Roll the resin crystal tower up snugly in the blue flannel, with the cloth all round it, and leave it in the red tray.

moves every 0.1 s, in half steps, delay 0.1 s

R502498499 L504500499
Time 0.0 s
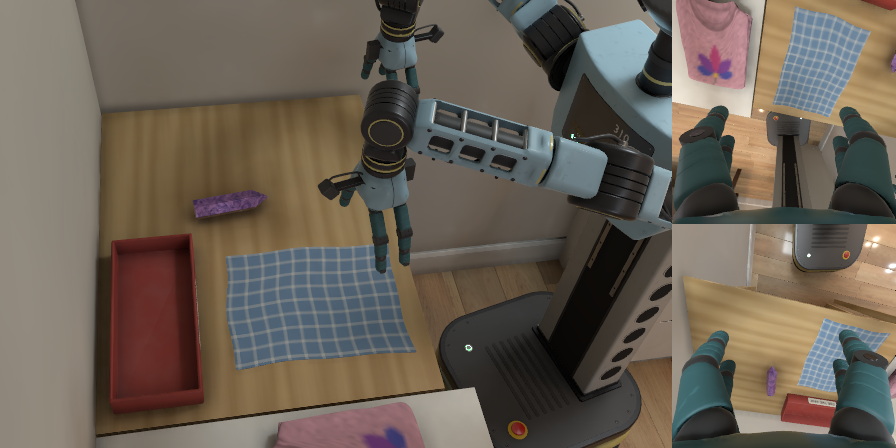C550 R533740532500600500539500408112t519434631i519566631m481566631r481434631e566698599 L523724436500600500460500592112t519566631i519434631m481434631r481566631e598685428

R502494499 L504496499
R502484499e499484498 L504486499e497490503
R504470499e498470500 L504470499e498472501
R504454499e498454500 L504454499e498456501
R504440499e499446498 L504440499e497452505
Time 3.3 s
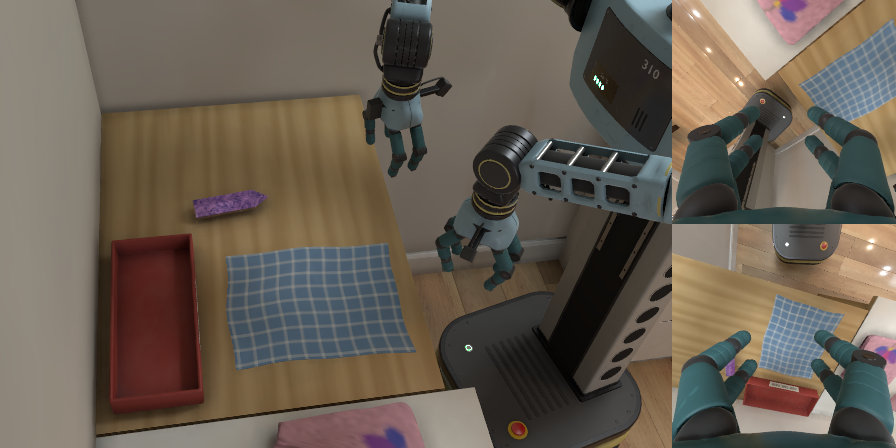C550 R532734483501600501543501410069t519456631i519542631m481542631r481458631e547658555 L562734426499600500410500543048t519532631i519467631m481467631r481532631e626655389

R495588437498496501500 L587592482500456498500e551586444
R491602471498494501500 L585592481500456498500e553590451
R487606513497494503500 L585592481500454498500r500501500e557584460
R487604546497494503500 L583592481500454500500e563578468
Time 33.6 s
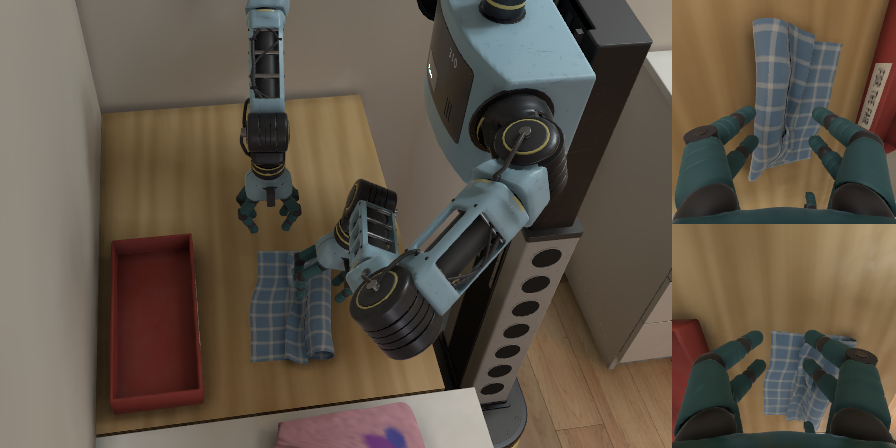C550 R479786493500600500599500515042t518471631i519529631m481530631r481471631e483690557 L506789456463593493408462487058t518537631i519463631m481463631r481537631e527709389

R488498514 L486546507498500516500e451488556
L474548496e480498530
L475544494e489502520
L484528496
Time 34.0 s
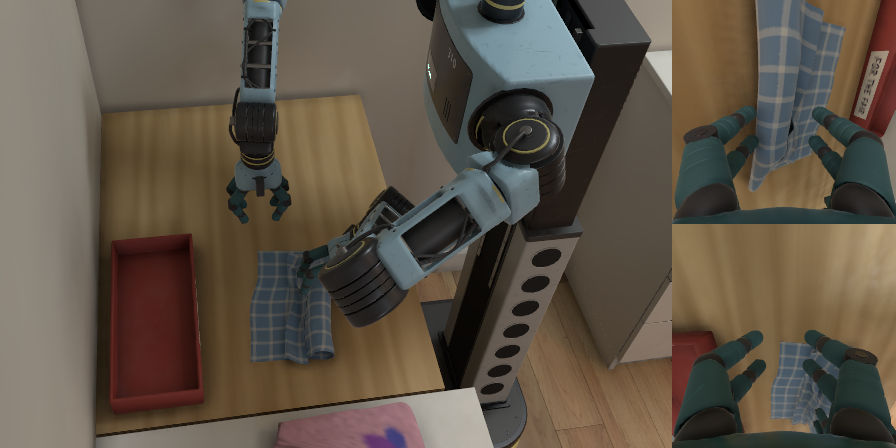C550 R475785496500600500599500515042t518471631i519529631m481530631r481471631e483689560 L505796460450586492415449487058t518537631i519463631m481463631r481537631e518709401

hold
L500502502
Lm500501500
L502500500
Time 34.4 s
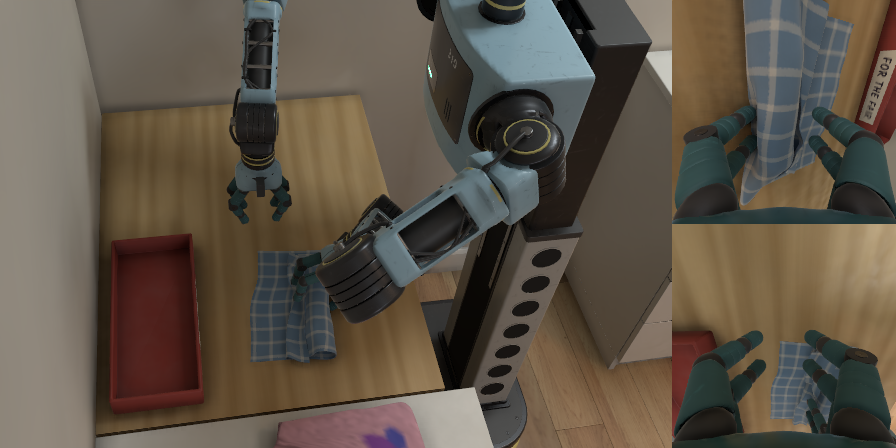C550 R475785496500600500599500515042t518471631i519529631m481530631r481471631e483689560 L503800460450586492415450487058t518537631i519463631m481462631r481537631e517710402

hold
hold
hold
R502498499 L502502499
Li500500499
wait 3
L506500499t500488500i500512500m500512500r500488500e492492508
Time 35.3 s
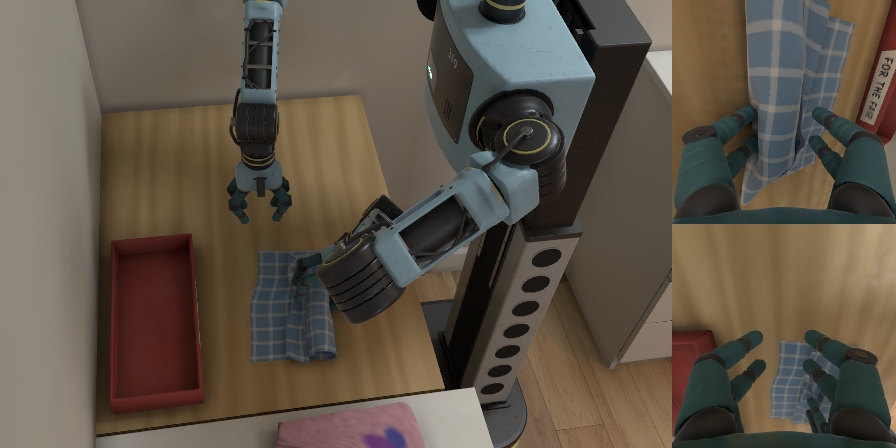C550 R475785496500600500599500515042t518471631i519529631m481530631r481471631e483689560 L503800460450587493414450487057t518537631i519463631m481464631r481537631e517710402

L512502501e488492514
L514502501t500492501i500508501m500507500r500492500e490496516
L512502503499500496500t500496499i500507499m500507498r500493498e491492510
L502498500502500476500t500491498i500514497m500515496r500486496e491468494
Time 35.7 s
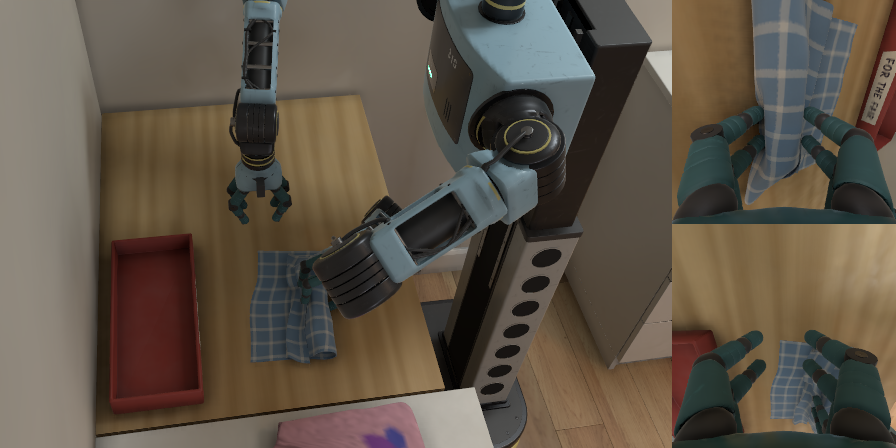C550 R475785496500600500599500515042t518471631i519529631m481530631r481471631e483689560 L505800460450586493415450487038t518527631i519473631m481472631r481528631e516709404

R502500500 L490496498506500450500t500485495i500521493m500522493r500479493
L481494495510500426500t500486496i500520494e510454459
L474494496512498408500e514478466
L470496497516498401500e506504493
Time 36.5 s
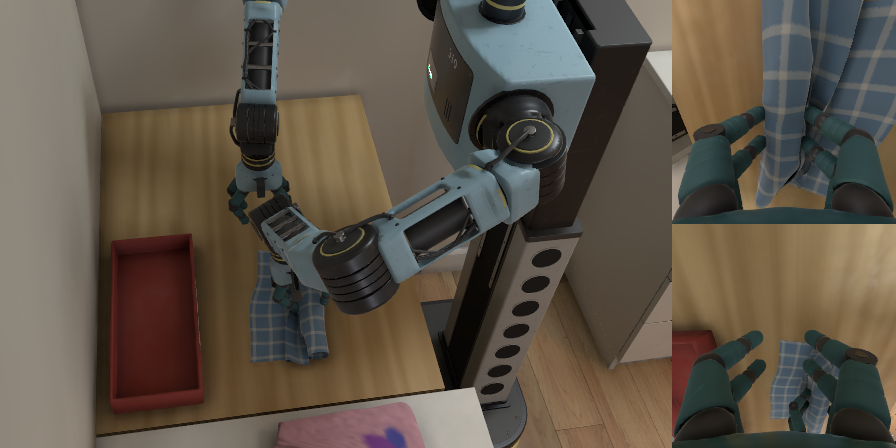C550 R475786496500600500599500515042t518471631i519529631m481530631r481471631e483689560 L499800458539592504409540486036t518527630i519474631m481473631r481526630e514708406

hold
hold
hold
hold
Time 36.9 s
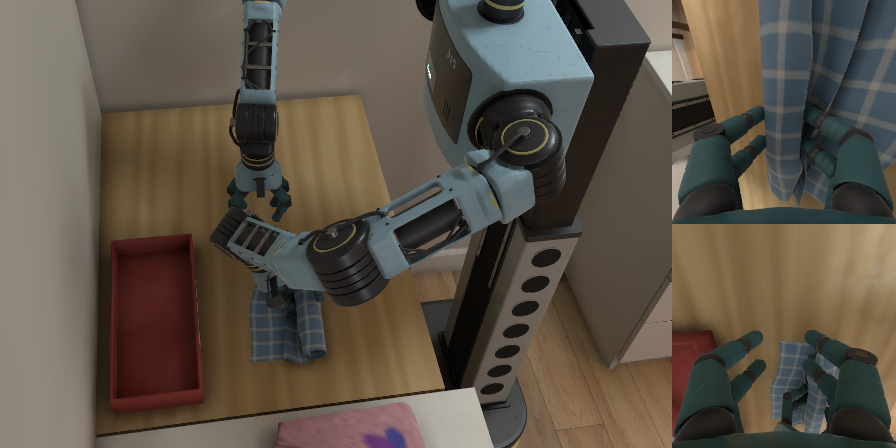C550 R475785496500600500599500515042t518471631i519529631m481530631r481471631e483689560 L498800459553585508416553487036t518526630i519474631m481474631r481526630e514710409

hold
L506498499500500502500t500487497i500519494m500520494r500481495
L510494500498500508500t500494499i500511497m500512497r500489498
L513496499495500528500t500503500i500498500m500499500r500502500
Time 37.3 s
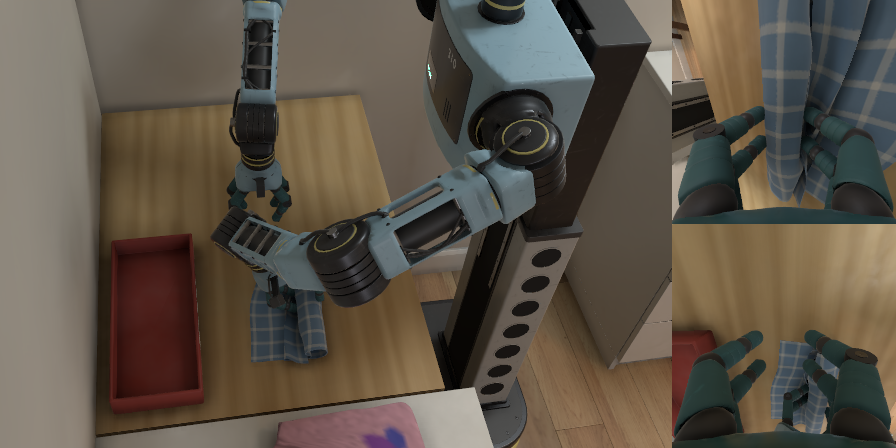C550 R475786496500600500599500515042t518471631i519529631m481530631r481471631e483689560 L499800459552585508416552487036t518526630i519474631m481474631r481526630e514710409

R502498500 L513496499492502551500t500509500i500491500m500491500r500509500
L513496499488502575500t500509500i500489500m500490500r500510500
L515496499487502589500m500491500r500509500
L516498504487502596500i500495500m500496500r500504500
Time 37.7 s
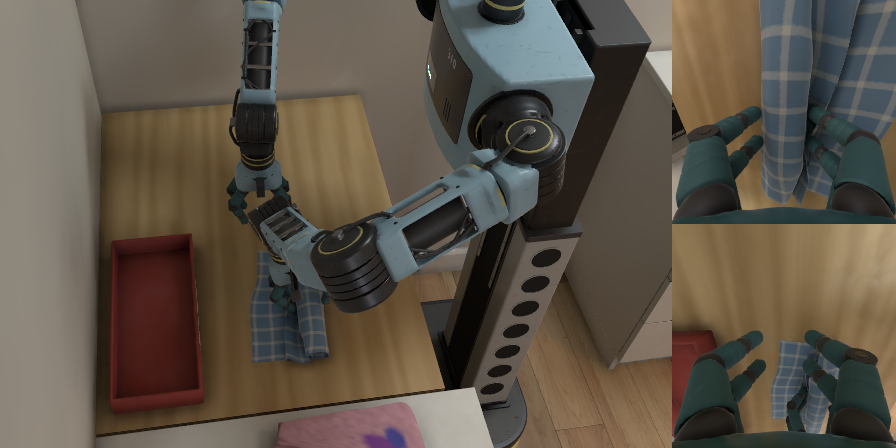C550 R475785496500600500599500515042t518471631i519529631m481530631r481471631e483689560 L500800458520598501403520485051t518534631i519467631m481467631r481534631e515704402

L515500506489500596500i500499500r500501500
L511500507491500588500r500499500
L508500508494500577500
L505500505496500550500
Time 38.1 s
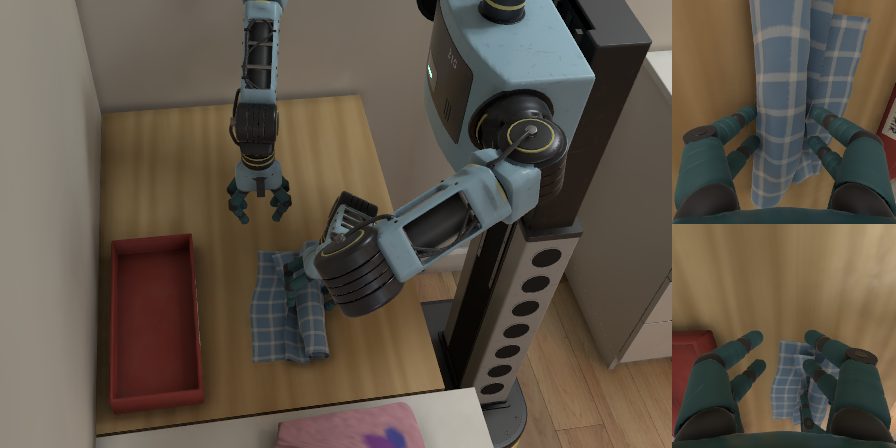C550 R475785496500600500599500515042t518471631i519529631m481530631r481471631e483689560 L501800459460592494409460487055t518536631i519464631m481464631r481536631e517706400

hold
L500500500
hold
hold
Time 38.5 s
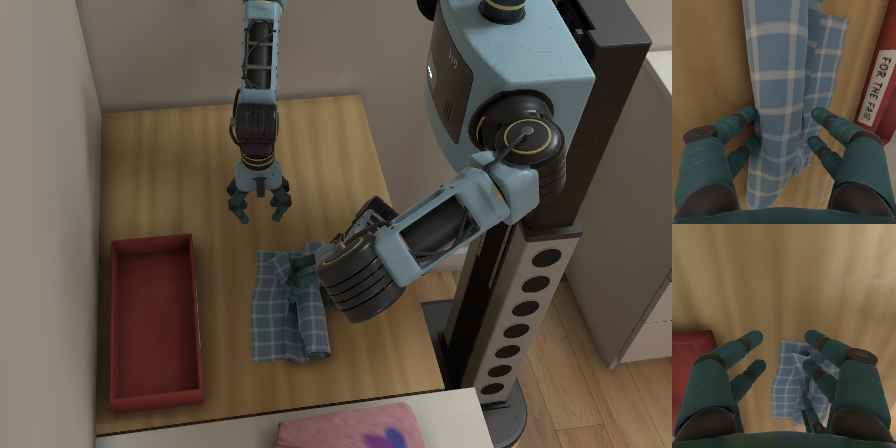C550 R475785496500600500599500515042t518471631i519529631m481530631r481471631e483689560 L501800459451587493414450487055t518536631i519464631m481464631r481536631e517709401

L506500501t500494500i500506500m500506500r500494500
L510500502t500499500i500502500m500502500r500498500
L510502500t500494500i500509499m500509499r500491499
L508502500501500496500t500495500i500505500m500505500r500495500
L499500498502500476500
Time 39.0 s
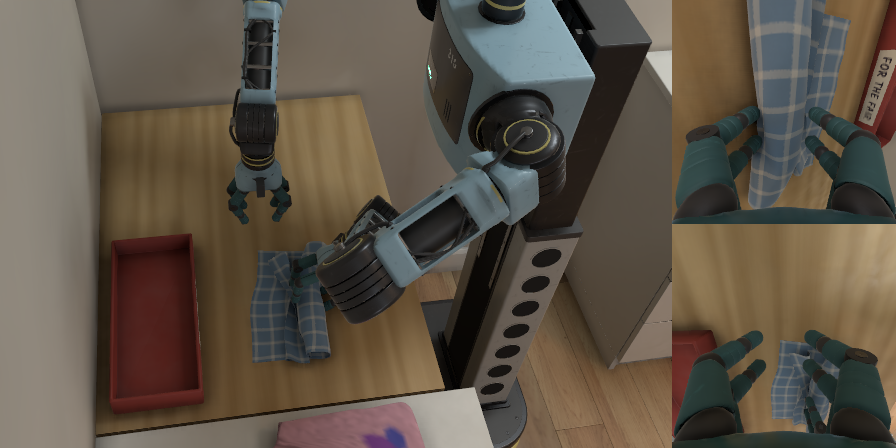C550 R475785496500600500599500515042t518471631i519529631m481530631r481471631e483689560 L502800459451587493414450487049t518533631i519468631m481468631r481532631e517709402

L490496498505500452500t500496501i500504501m500504501r500496501
L479492495508500426500t500496500i500504500m500504500r500496500e497450479
L472492495512498408500i500506499m500506499r500494499e494460490
L467494498516498399500t500491497i500514496m500514496r500486496e489488512
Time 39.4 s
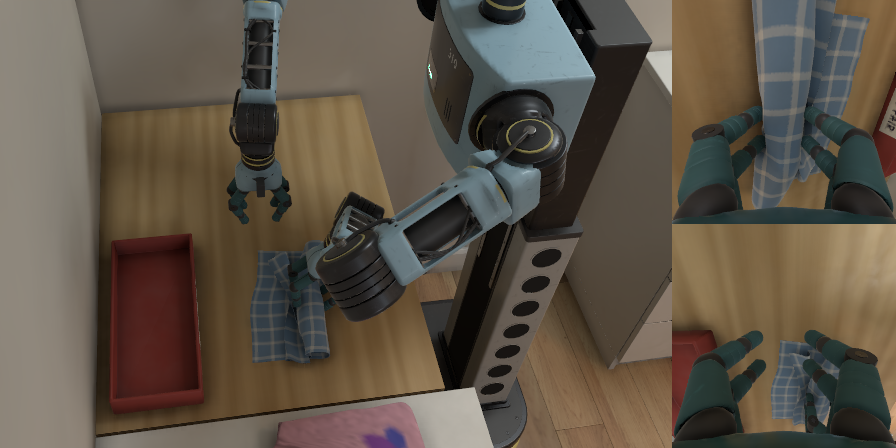C550 R475785496500600500599500515042t518471631i519529631m481530631r481471631e483689560 L500801458480598494403480486039t518527631i519473631m481472631r481527631e517702399

L467498500518496399500t500486496i500522493m500522493r500479493
L470502503518498408500m500521494
L478504505516498424500r500479494
L490504506512500451500
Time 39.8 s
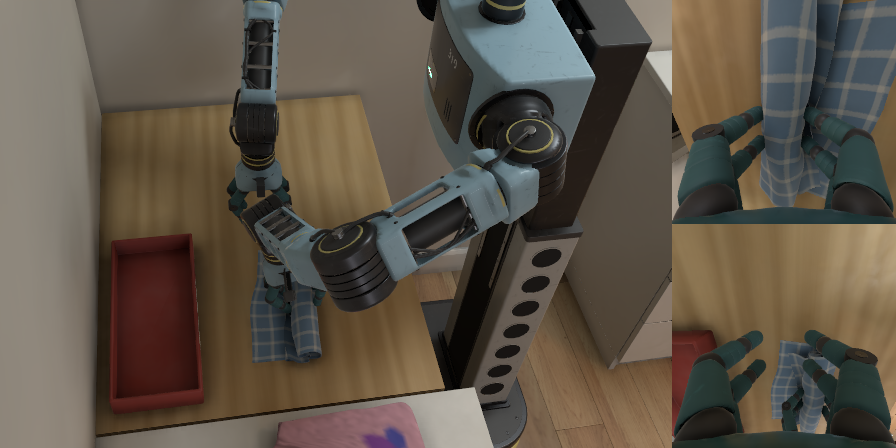C550 R475785496500600500599500515042t518471631i519529631m481530631r481471631e483689560 L496800458539592504409539486036t518526630i519474631m481473631r481526630e513708408

hold
L504502501503500495500
hold
hold
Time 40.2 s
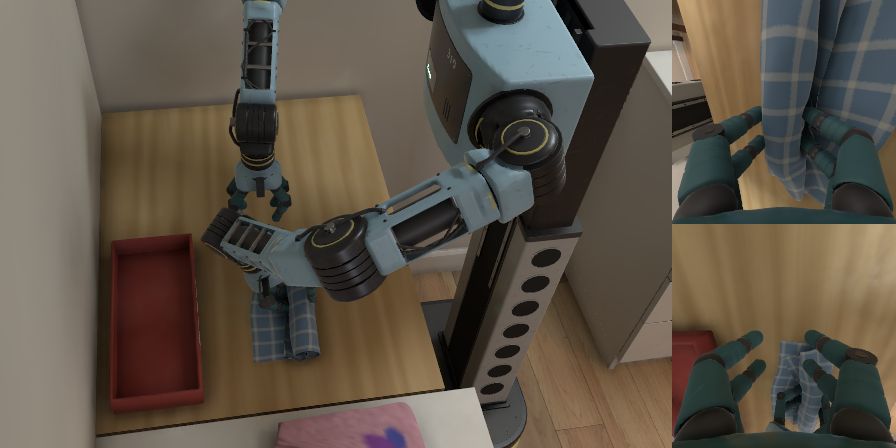C550 R475785496500600500599500515042t518471631i519529631m481530631r481471631e483689560 L495801458553585508416553487036t518526630i519474631m481473631r481526631e513711411

hold
L506496501500500502500t500488497i500519494m500520494r500482494
L510494500498500508500t500495499i500510498m500511497r500491498
L512494501495500528500t500505501i500497500m500498500r500504500
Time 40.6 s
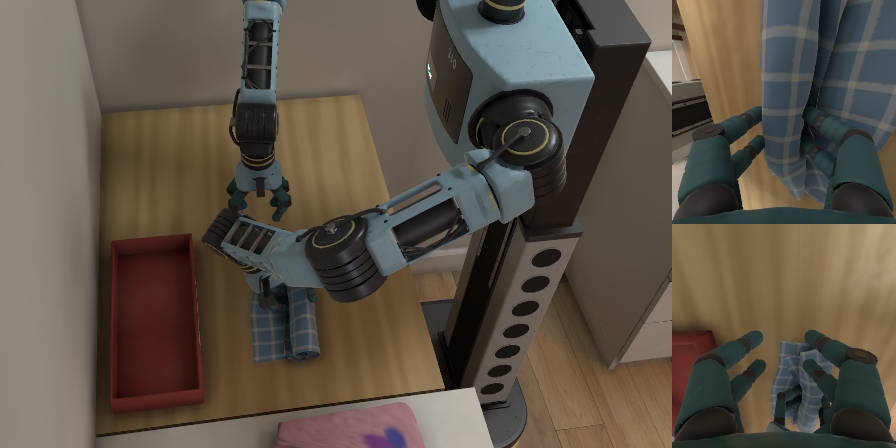C550 R475785496500600500599500515042t518471631i519529631m481530631r481471631e483689560 L495800458552585507416552487036t518526630i519474631m481473631r481525630e513710410

L513496499492500551500t500509501i500491501m500492500r500510501
L513496499488500575500t500510500i500489500m500491500r500511500
L512496501489500590500t500509500m500492500
L516498504489502596500t500504500i500496500m500496500r500504500e511476472
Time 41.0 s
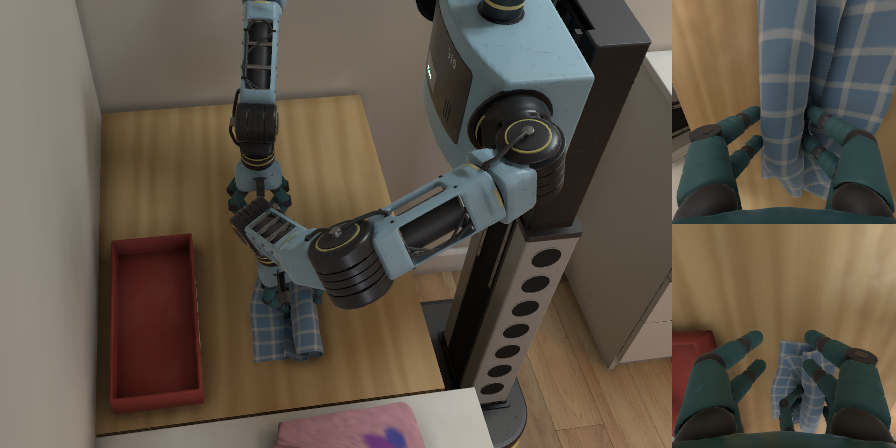C550 R475785496500600500599500515042t518471631i519529631m481530631r481471631e483689560 L496800458527596502405527485049t518533631i519468631m481468631r481532631e514703403

L515500506489502596500t500500501m500499500r500501500e511514488
L513500507491502588500t500498500e510540502
L508500508492500574500i500501500
L504500507496500549500
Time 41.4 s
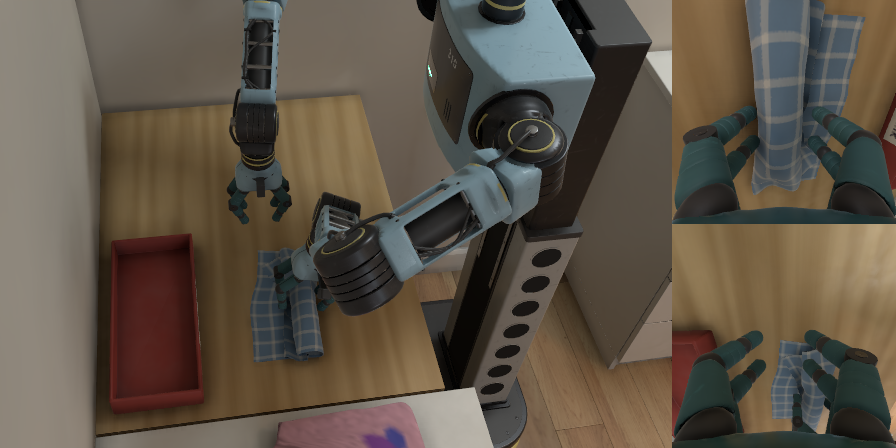C550 R475785496500600500599500515042t518471631i519529631m481530631r481471631e483689560 L497800458465593494407464487056t518536631i519464631m481464631r481536631e516705400

L501500502
hold
L500500498499500504500
hold
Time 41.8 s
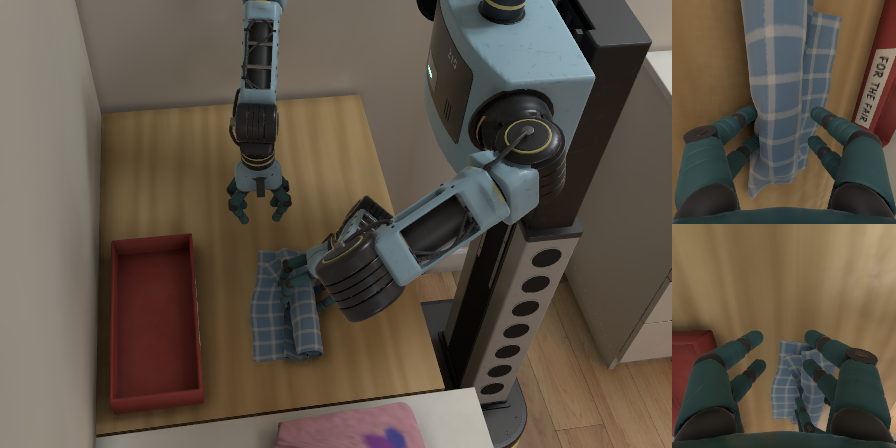C550 R475785496500600500599500515042t518471631i519529631m481530631r481471631e483689560 L497800459451587493414451487055t518535631i519464631m481464631r481536631e517708401

hold
hold
L502500500t500494500i500506500m500506500r500494500
L504500501t500499500i500502500m500502500r500498500
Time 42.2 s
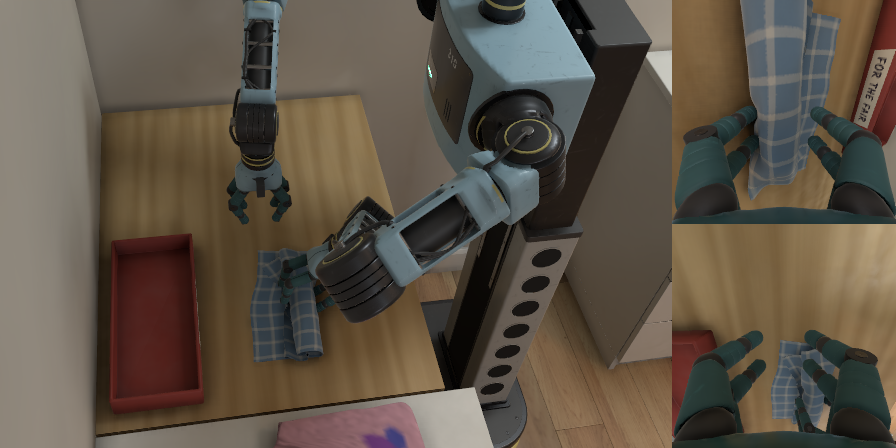C550 R475785496500600500599500515042t518471631i519529631m481530631r481471631e483689560 L497800458450586493415450487054t518535631i519464631m481464631r481536631e517708401

L506502501t500494499i500509499m500509499r500491499
L506502501499500496500t500490498i500517497m500517497r500484497
L498500500502500476500t500496500i500504500m500504500r500496500
L490496498505500452500t500496501i500504501m500504501r500496501
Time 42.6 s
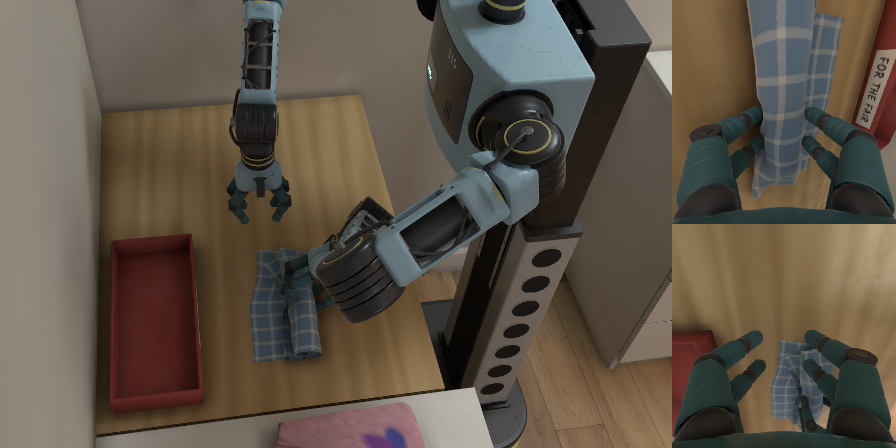C550 R475785496500600500599500515042t518471631i519529631m481530631r481471631e483689560 L498801459452587493414451487038t518527630i519474630m481473630r481527630e517708401

L479492495510498426500t500499500i500503500m500503500r500496500e494448484
L473492493512498408500t500493499i500512498m500512498r500488498e493466496
L468494496516498399500t500487497i500521494m500521494r500480494
L467498500519498398500i500522493m500522493r500478493
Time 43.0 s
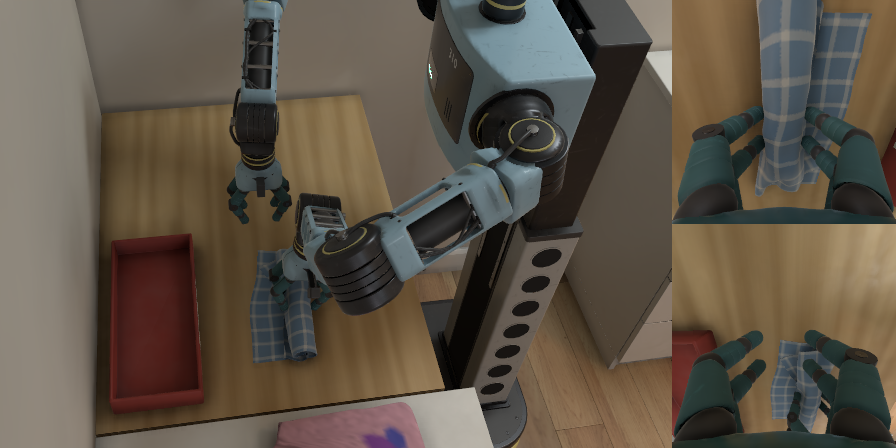C550 R475785496500600500599500515042t518471631i519529631m481530631r481471631e483689560 L494800457503600497401503485038t518527631i519473631m481473631r481528631e515701400

L472504504518498408500t500487496
L482506506516498424500m500520494
L492506506511500453500
L501504504507500479500t500487497
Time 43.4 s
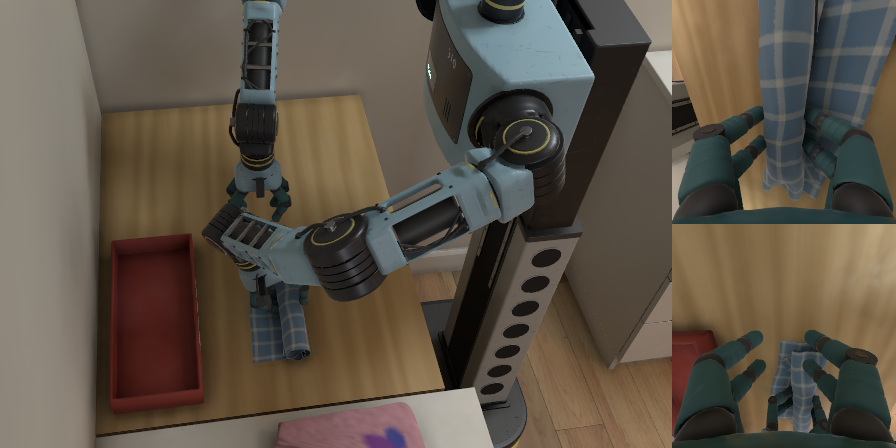C550 R475786496500600500599500515042t518471631i519529631m481530631r481471631e483689560 L491800457548588506414548486036t518526630i519474631m481475631r481528631e513708410

hold
L506502501500500500500
hold
hold
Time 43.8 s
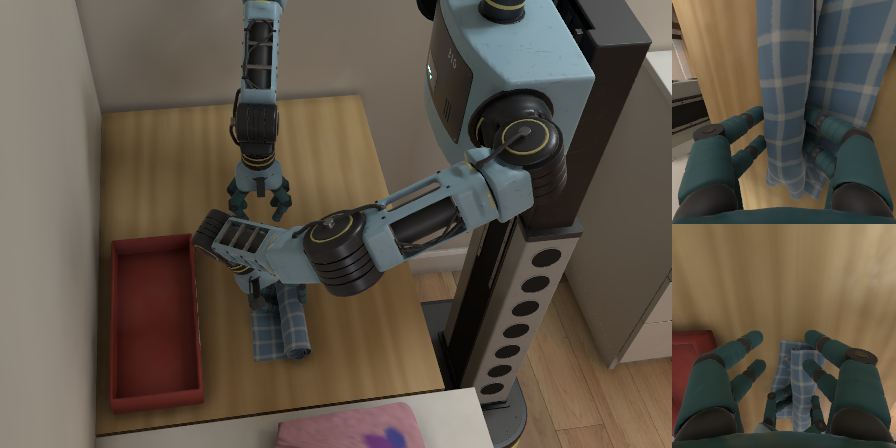C550 R475785496500600500599500515042t518471631i519529631m481530631r481471631e483689560 L491800458552585508416553487036t519526630i519474631m481475631r481528631e512711414

L508498500500500502500
L510496500498500508500t500491498i500516496m500515496r500483496
L513496499495500528500t500499500i500504499m500503499r500495499
L513496499492500551500t500507500i500493500m500492500r500505500
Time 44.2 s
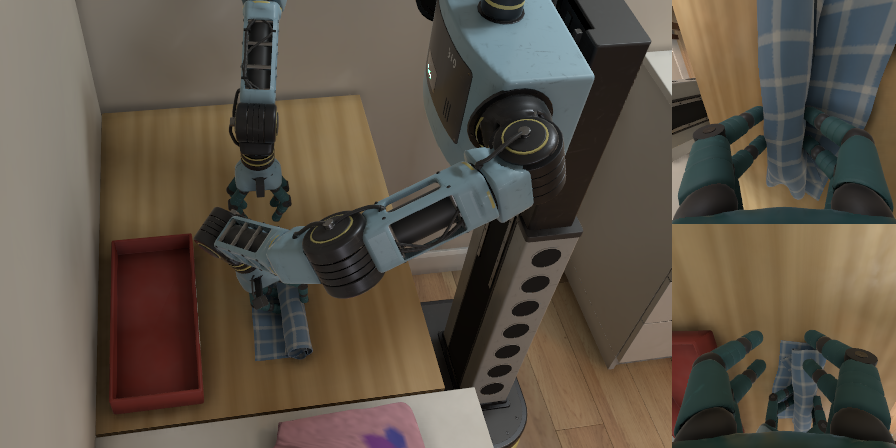C550 R475785496500600500599500515042t518471631i519529631m481530631r481471631e483689560 L492800458547588507413547486037t518527631i519474631m481474631r481528631e513709410

L513498499488500575500t500509500i500490500m500490500r500508500
L515496499487502589500t500510500i500489500m500488500r500509500
L516496502487502596500t500505500i500494500m500494500e510466465
L515498506489502596500
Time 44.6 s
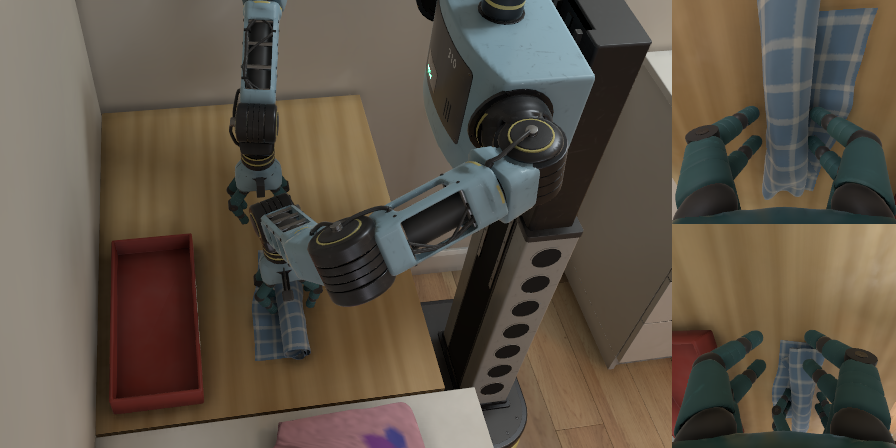C550 R475785496500600500599500515042t518471631i519529631m481530631r481471631e483689560 L492800457505600498401505485054t518536631i519465631m481465630r481535631e514701403

L512500509491500588500t500499500r500501500
L508500508494500575500r500499500
L505500505496500549500
L501500502
